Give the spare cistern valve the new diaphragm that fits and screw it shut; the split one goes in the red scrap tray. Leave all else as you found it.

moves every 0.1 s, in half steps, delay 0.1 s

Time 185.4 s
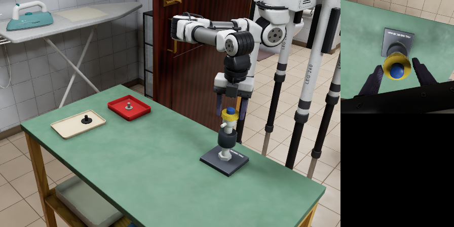C531 R548637481500600500598500480062e510593562

R500500500500464500500
R500500500500492500500
R500500500500500500460
R500500500500500500460
R500500500500500500460
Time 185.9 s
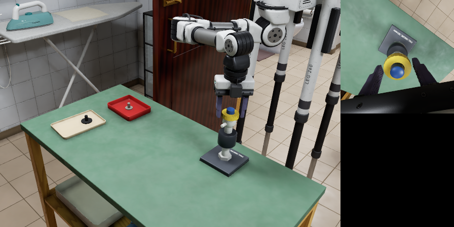C531 R548637481500600500600500506062e510594562

hold
R500500500500500500490
R500500500500500500490
R500500500500500500490
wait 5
R500500500500516500500
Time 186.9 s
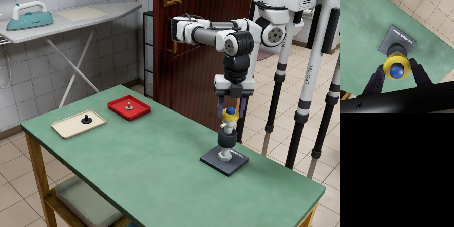C531 R548637481500600500600500506052e510594562

R500500500500536500500
R498502501500570500500
R498502501500596500500
R498502501502612499500
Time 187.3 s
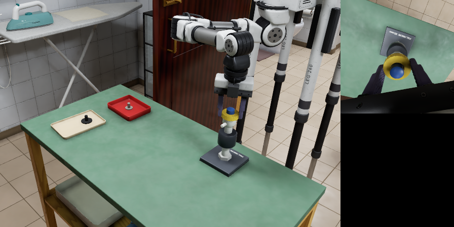C531 R548637481500600500596500472052e510593562

R500502500502614499500
R500502500500616500500
R500502500500614500500
R500502500502614499500
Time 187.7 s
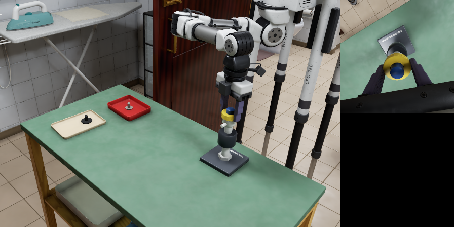C531 R548637481500600500546500411052e511590563

R500502500502616499500
R500502500500616500500
R500502500500614500500
R500502500502614499500
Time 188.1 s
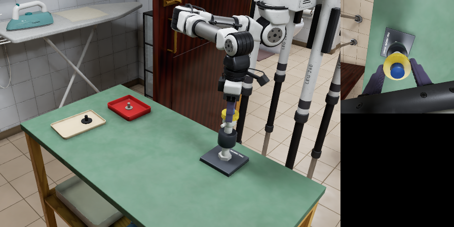C531 R548637481500600500467500405052e511586564

R500502500502616499500
R500502500502616499500
R499502498502614499500e504482500
R499502498501614497500
